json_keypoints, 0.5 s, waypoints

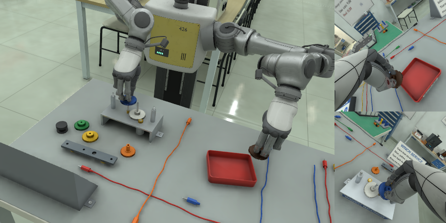R 585 -27 124, 0 0 -100, 100 -10 0, 13, tips 16 36 134, 25 65 135, 6 65 136, -11 45 64. L 673 403 128, 0 0 -100, -100 10 0, 9, tips 16 -36 134, 26 -63 136, 7 -61 135, -11 -46 63. Camera 1286 244 648, -78 -15 -61, -27 96 11
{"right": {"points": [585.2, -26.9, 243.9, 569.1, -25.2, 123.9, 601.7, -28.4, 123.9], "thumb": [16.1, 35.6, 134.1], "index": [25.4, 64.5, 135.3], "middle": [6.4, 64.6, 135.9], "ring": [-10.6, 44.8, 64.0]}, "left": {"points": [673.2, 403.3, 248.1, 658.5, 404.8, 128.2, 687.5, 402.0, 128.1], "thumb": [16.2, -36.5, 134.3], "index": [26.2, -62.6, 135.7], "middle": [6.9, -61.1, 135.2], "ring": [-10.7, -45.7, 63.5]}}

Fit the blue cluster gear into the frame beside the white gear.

{"right": {"points": [585.1, -26.7, 210.2, 574.7, -26.0, 90.3, 594.9, -27.9, 90.2], "thumb": [14.1, 41.6, 132.4], "index": [25.3, 62.5, 134.8], "middle": [6.3, 61.3, 134.7]}, "left": {"points": [673.1, 403.6, 248.0, 663.0, 404.9, 128.0, 682.9, 403.1, 128.0], "thumb": [19.2, -43.5, 132.2], "index": [25.2, -57.8, 134.2], "middle": [6.7, -59.4, 134.7], "ring": [-10.7, -44.7, 64.3]}}
